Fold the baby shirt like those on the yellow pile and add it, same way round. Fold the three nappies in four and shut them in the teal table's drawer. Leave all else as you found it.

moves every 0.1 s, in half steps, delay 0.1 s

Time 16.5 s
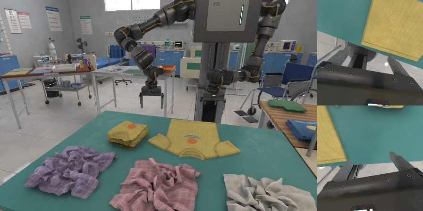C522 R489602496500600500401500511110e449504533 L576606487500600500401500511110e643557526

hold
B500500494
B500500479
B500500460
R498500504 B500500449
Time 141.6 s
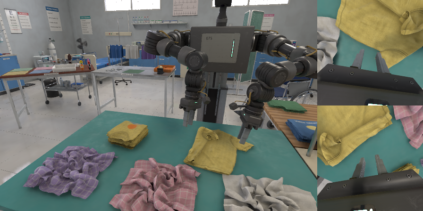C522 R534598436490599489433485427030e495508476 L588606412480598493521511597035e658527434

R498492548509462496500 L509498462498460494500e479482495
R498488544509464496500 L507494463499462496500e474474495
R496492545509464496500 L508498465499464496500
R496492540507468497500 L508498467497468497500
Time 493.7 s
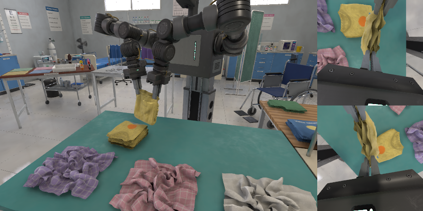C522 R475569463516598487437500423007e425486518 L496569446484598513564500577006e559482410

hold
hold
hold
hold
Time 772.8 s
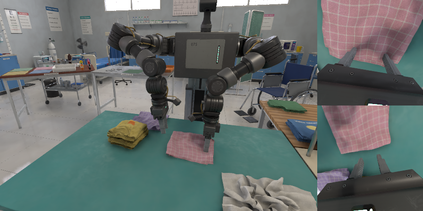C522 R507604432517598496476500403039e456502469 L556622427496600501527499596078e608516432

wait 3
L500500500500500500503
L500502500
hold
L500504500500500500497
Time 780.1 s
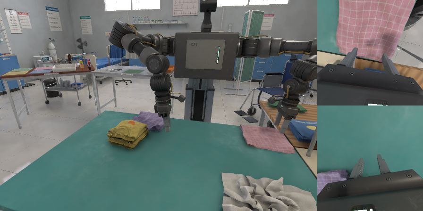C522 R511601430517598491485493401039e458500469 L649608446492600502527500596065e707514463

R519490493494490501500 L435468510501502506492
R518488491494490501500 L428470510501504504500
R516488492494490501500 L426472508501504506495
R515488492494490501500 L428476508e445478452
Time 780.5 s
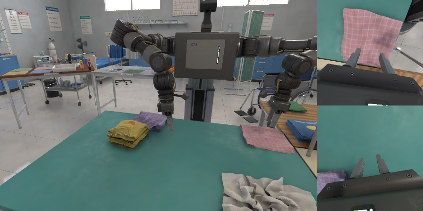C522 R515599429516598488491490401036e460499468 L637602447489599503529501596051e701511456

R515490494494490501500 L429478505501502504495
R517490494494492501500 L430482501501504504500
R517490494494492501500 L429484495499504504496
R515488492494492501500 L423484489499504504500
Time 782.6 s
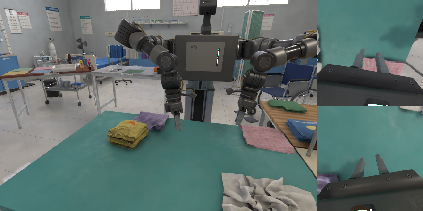C522 R522600425516597481506480402033e465500466 L593600439481598498534508594034e663509434

R499540502e499542502 L500540502e500542500
R500522502 L500522502
L500506500
R500500500
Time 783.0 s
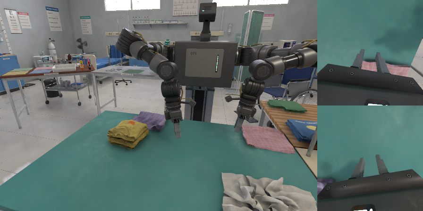C522 R522608425516597481506480402033e465508466 L594608439481598498534508594034e663517434

hold
hold
hold
R504498493503504495500 L500496485498502492500
R511494485506506492500 L500492469494504485500
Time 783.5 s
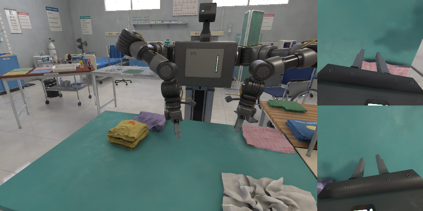C522 R522608425516597481506480402033e465508466 L593608439481598498534508594034e663517434

R516492475509510487500 L501486448492506477500
R521492468511514485500 L502484435491508471500
R526490463514518482500 L505482422492510467500
R530488457514518482500 L508482418491512465500e411452498
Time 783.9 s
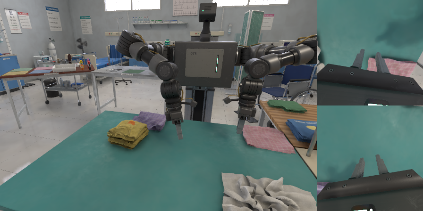C522 R524607421522597485499485401033e466510465 L594606431494600495539507592034e654512432

R534490454514520482500 L511484413491512465500e406450503
R536492454512520483500 L512484410490512468500e413458506
R536492454510520483500 L515486412493510473500
R536496456509520485500 L518492417495510479500
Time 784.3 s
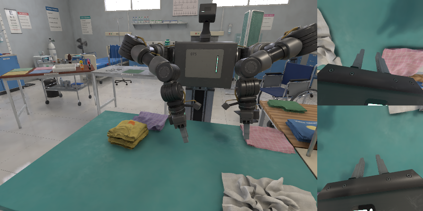C522 R530605413531595491485495401033e470514462 L596603415515598489547503588034e637504432

R538498455505520488500 L523498420496510484500
R544500454504520491500 L526500423497510488500
R546502453500520492500 L530502424496510491500
R550504452498522490500 L534502423494510493500
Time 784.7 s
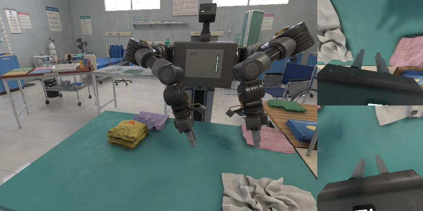C522 R537604405537592491472501404033e476518459 L599602400525596486552499585034e630505432

R551504450496522491500 L541506424494510493500
R551506450494522493500e546518486 L543506423494510493500
R552506452494520493500 L542506428495510495500
R549506457495518495500 L541506432493508498500
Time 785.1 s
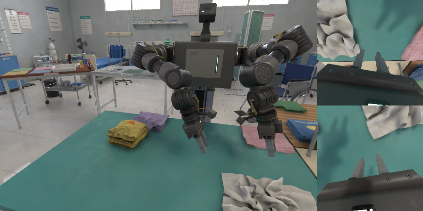C522 R547605395541590484460502409033e484523456 L606602385529594482558498582034e628508431

R544506460495516495500 L539506441495508497500
R539508465495512495500 L535510450495506497500e509526494
R532512471497510497500 L530512457498506499500
R531514474498508499500 L528518462498504500500
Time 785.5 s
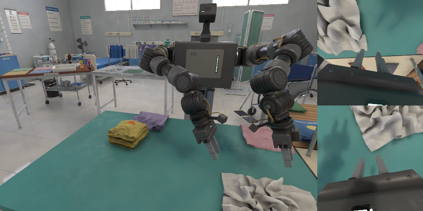C522 R555606388542588477450500413033e493527454 L614604374529593478562499579034e629512430

R529520476498506499500 L529524466500504500500e509538494
R528524479498506499500 L527530468e504546493
R522524482 L524534473500504500500e509546494
R521524484500504498500 L519534477e503542495
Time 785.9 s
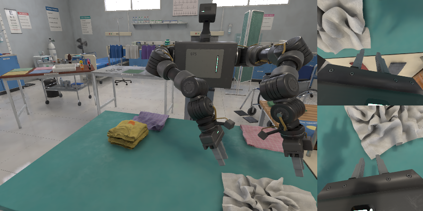C522 R561610383542587474447500416033e501531454 L619608367529593477564499577034e630518429

R515520488 L516528483
R512514491 L510520489
R505508495 L505510495
hold
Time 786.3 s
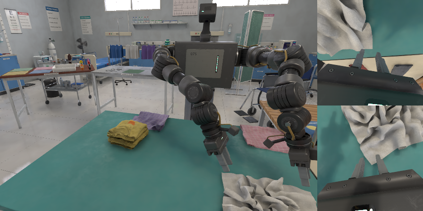C522 R564614380542587473445500416033e507535453 L622614364528593476565500576034e631525428

hold
hold
hold
R500504500 L502504500500494502497
R502508500498500500500 L504508499499488504500
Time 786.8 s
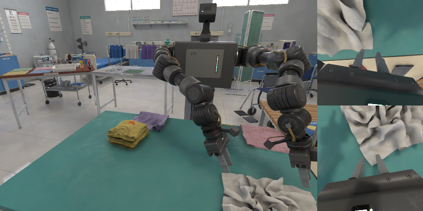C522 R564614380542587473445500416033e507535454 L622614363528593476565500576034e630525428

R504514499 L504514499500482506500
R505516497499498502500 L506516499500478506500
R505516497 L506518499501480506500
R503516497 L506516499500482506500
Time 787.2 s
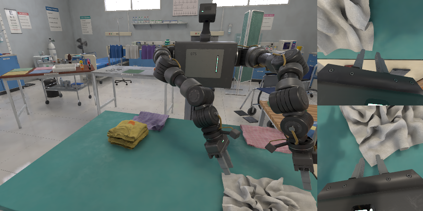C522 R565617380541587472446499416033e509537454 L623617363527594479555502583031e629528428

R501516498498500500500 L504518499500486506500
R501516498 L501516498499490504497
R501514498 L499514496499494504500
R500512500 L499512496
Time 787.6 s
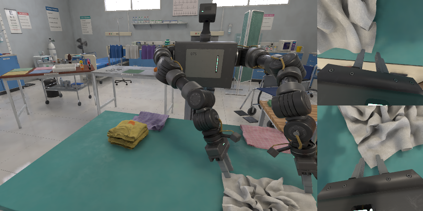C522 R566620379541587472446498416033e511539454 L624620363526595482548504588030e628532428

L500508498499498502500
hold
hold
hold
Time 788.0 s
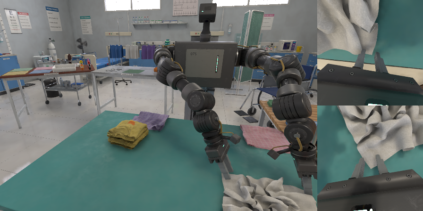C522 R566621379541587472446498416033e511540454 L624621362525595481547505588028e628534428

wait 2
R500500500
R502502500 L500502500
R502504500 L502504500
R502504500 L502506500
R501504498 L502506500
R504504499
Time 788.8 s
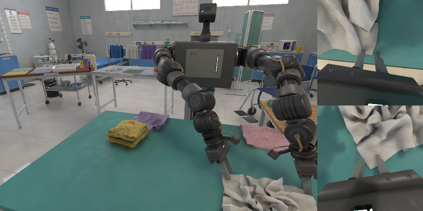C522 R566621379541587472446498416033e512541454 L624622362525595481547505588028e628534428

R504504499 L500504500
R502504500 L501504498
R502504500500500500494 L501506498
L501506498
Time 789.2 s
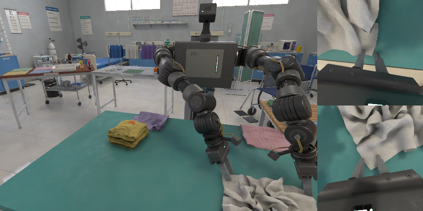C522 R566622379541587472446498416033e514542454 L624623362525595481547505588028e627535429

R502504500500500500494
hold
L502506500
R500506498
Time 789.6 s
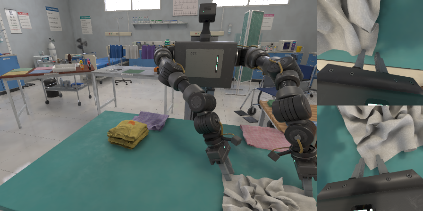C522 R566622379541587472446498416033e514542454 L624623362525595481547505588028e627536429

hold
hold
R500506498500500500496 L502508500500500500497
hold
hold
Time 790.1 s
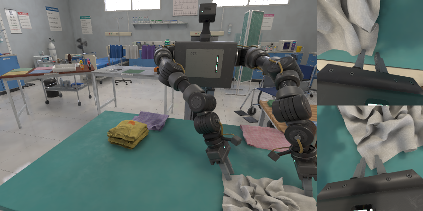C522 R567622379541586472446498416027e514542454 L624623362525595481547505588028e627536429

hold
R500506498500500502496 L500506498500500500495
hold
L499506496
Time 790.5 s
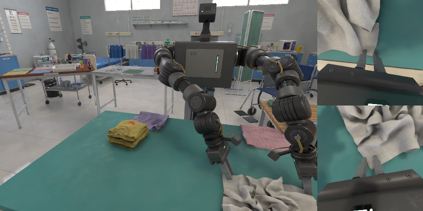C522 R567622379542586472446498416020e514542454 L625623362525595481547505588020e627536429

L499508496
R500506498500500500495 L499508496500500500495
hold
L501506498
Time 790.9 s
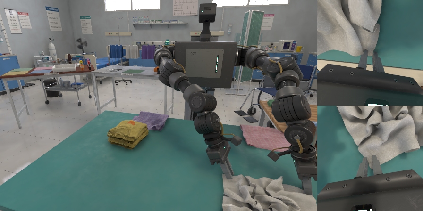C522 R567622379541587472446498416015e515542454 L625623362525595481547505588016e626536429

R500508498
R500508498500500500497 L502508500500500500496
hold
R500506498
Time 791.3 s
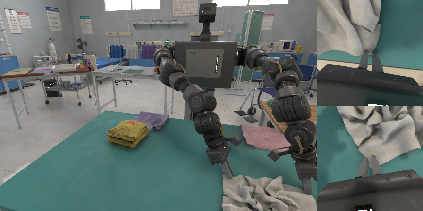C522 R567622379542586472446498416012e515543454 L624623362525595481547505588013e626536429

hold
R500506498500500502497 L500506500502500501496
R500508500500500502497
R500508500500500502497 L502508500
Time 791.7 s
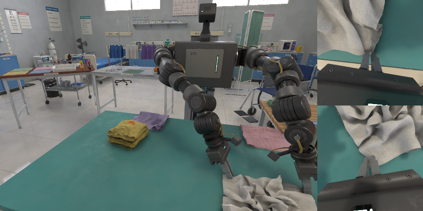C522 R567622379542586472446498416008e515543455 L624623362525595481547505588008e626536429

hold
R498506499500500500505 L502508500500500500497
hold
R500508498 L502508500500500500507
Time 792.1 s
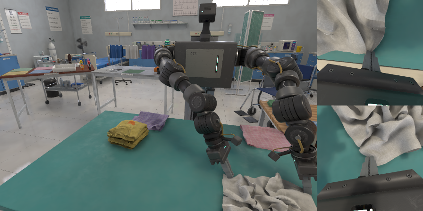C522 R567622379541587472446498416003e515542454 L624623362525595481547505588000e626536429

hold
R500502498 L500502498
hold
hold
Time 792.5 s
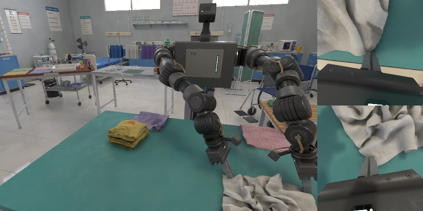C522 R567622379541586471446498416003e515542454 L624623362525595481547506588004e627536429

R500502500
hold
hold
Le500512500
Le500520502
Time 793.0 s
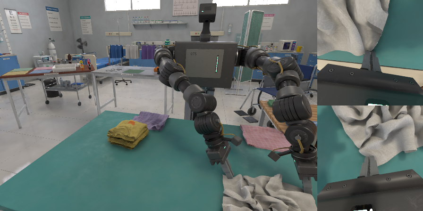C522 R567622378541587472446498416003e515542454 L624623361525595481547505588004e626536429

Le501526504
Le499526504
hold
Le497518503
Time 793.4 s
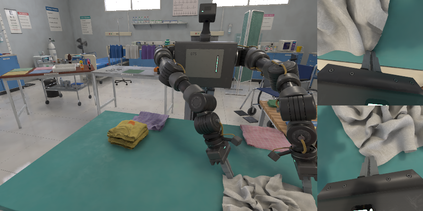C522 R567622378541587472446498416003e515542454 L624623361525595481547506588004e627539429

Le499520504
hold
Le505516503
hold
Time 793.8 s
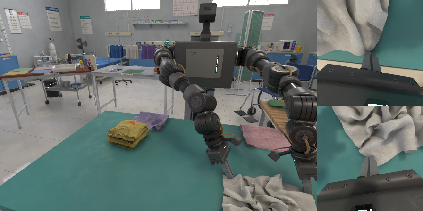C522 R567622378541587472446498416003e515542454 L624623361525595481547506588004e626543429

Le513516501
hold
Le519518501
Le521522503
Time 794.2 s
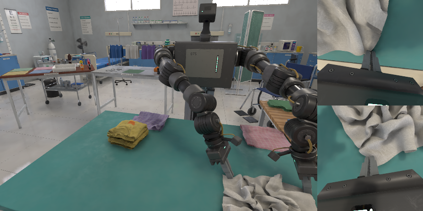C522 R567622378541587472446498416003e515542454 L624623362525595481547505588004e628545429

hold
Le521524503
Le522530505
Le522534507
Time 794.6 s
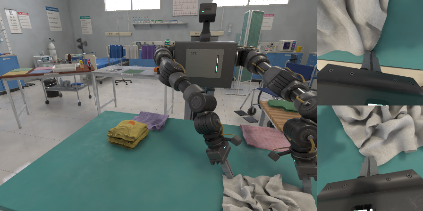C522 R567622378541587472446498416003e515542454 L624623362525595481547505588004e631548430

Le518536508
Le517536508
Le513540511
Le509542512
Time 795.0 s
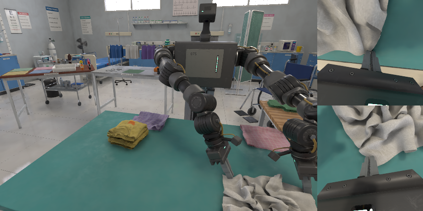C522 R567622378541587472446498416003e515542454 L624623362525595482547505588004e634554431

Le508548515
R500502500502500500500 L500502498501500498500e501540512
R498500500506498499500 L500500500507498496500
R499500502512498497500 L499498502513498493500
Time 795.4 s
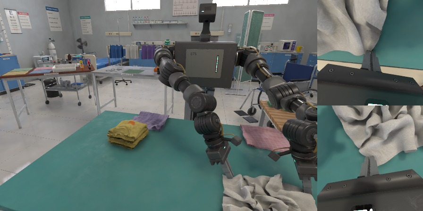C522 R567622378542587472446499416003e515542454 L625623362525595482547504588004e636562433

R499498502514496499500 L497494505515496492500
R500496502512496499500 L497494505513498493500
hold
R500496500502500500500
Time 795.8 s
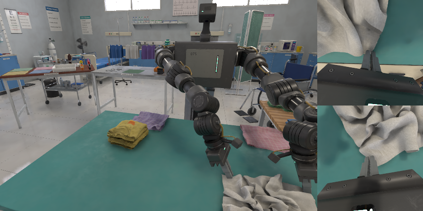C522 R566622379543588480448506415003e523545456 L624622363529595492545494589004e631557432

hold
R500498500 L498498500
hold
hold
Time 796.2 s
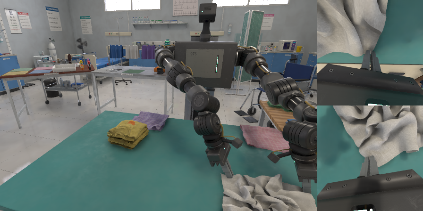C522 R566622379543588480448506415003e524545456 L624622363530595492545494589004e631556432

hold
Le497482495
Le488466493
Le481454490
Le473452492
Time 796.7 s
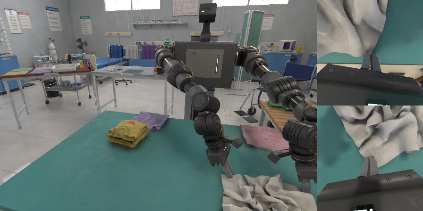C522 R566622379543588480448506415003e524545456 L624622363530595491545494589004e630553431

Le467452494
hold
hold
hold
